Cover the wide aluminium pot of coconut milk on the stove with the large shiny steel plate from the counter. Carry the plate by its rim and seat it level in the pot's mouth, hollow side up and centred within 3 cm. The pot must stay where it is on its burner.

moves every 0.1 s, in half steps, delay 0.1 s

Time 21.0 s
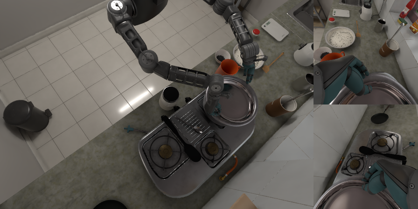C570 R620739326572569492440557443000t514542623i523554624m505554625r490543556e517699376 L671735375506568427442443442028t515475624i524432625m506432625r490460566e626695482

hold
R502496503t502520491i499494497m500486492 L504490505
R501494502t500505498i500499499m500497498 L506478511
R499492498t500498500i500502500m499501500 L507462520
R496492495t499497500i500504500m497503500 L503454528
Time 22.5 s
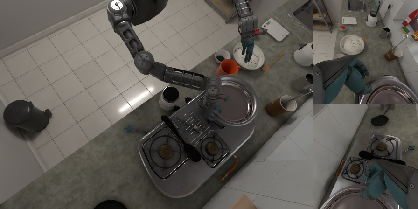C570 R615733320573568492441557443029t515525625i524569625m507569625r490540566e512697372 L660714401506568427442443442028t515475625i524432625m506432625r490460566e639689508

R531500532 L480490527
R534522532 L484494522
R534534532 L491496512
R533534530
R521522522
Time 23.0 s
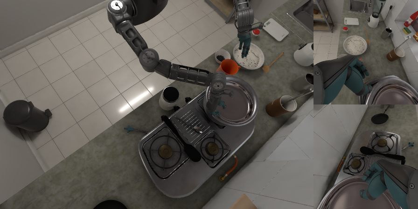C570 R623735327573568493440557443028t515525625i524568625m507567625r490540566e518697376 L656712407506568427442443442028t515475625i524432625m506432625r490460566e640689514

hold
hold
hold
hold
hold
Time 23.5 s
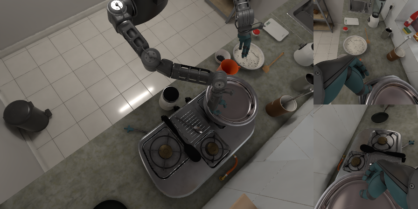C570 R624737329573568493440557443028t515525625i524568625m507568625r490540566e520698378 L656712407506568427442443442028t515475625i524432625m506432625r490460566e640689514

R490480497
R478458494
R453436498
R432430509
R410434520e411494451
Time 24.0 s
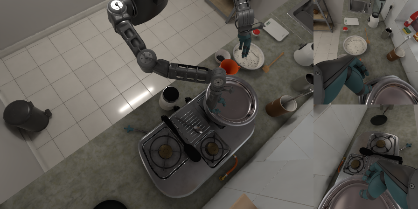C570 R618728329573568492440557443028t515525625i524568625m507568625r490540566e515696374 L656712407506568427442443442028t515475625i524432625m506432625r490460566e640689513

R403446527e406502458
R401458531
R407466532
R418474531
R436482525
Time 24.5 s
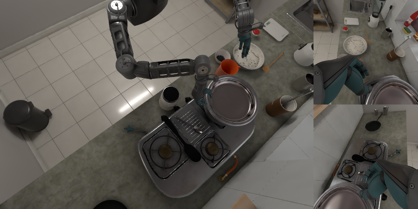C570 R594716336573568492440557443028t515525625i524568625m507568625r490540566e491695364 L656712407506568427442443442028t515475625i524432625m506432625r490460566e640689514

R462490516
hold
hold
hold
hold
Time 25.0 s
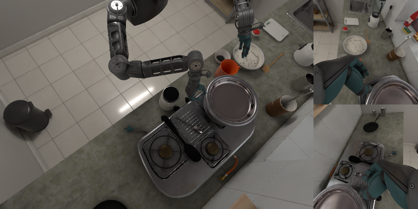C570 R587714339573568492440557443028t515525625i524568625m507568625r490540566e483695363 L656712407506568427442443442028t515475625i524432625m506432625r490460566e640689513

hold
hold
hold
hold
hold
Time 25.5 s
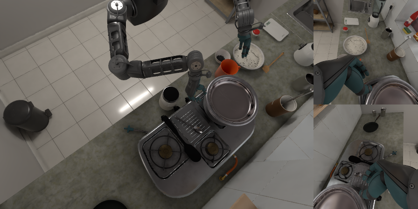C570 R587714339572568492440557443028t515525625i524568625m507568625r490540566e483695363 L656712407506568427442443442028t515475625i524432625m506432625r490460566e640689513

hold
hold
hold
hold
hold
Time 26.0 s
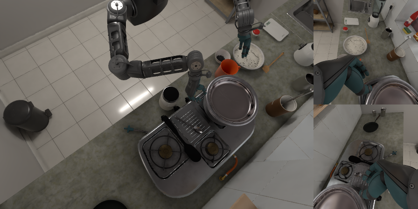C570 R588714339573568492440557443028t515525625i524568625m507568625r490540566e483695363 L656712407506568427442443442028t515475625i524432625m506432625r490460566e640689513

done
